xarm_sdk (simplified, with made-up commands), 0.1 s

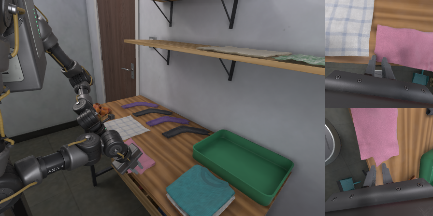R 395 -133 35, 49 10 -86, 85 18 50, 18. L 348 93 31, 49 10 -86, 5 -99 -9, 18. Base. Camera 183 -663 585, 47 78 -41, 87 -49 5
right.set_servo_cartesian([394.7, -133.1, 34.5, 149.8, 0.1, 102.0])
right.set_gripper_position(139)
left.set_servo_cartesian([347.8, 93.3, 30.9, -174.3, -29.9, 0.2])
left.set_gripper_position(136)
base.move(0.0, 0.0, 0.0)

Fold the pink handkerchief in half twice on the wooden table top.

right.set_servo_cartesian([387.8, -134.5, 41.2, 149.8, 0.1, 102.0])
left.set_servo_cartesian([341.7, 92.4, 38.9, -174.3, -29.8, 0.2])
base.move(-0.1, 0.0, 0.0)
